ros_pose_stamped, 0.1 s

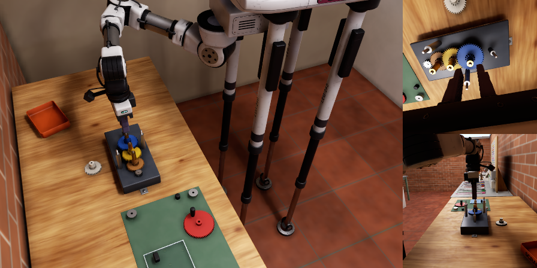R 590 143 1003, 1 0 -100, 12 -99 0, 25. Base. Camera 592 1016 1850, -20 -66 -73, -96 28 1
pose: {position: {x: 0.5900, y: 0.1432, z: 1.0029}, orientation: {x: -0.998, y: -0.062, z: -0.003, w: 0.000}}
gripper: {position: 0.0249}
base: {forward: 0.0000, left: 0.0000, turn_left: 0.000}

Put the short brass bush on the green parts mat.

pose: {position: {x: 0.5900, y: 0.1430, z: 0.9919}, orientation: {x: -0.998, y: -0.061, z: -0.003, w: 0.000}}
base: {forward: 0.0001, left: 0.0000, turn_left: 0.000}
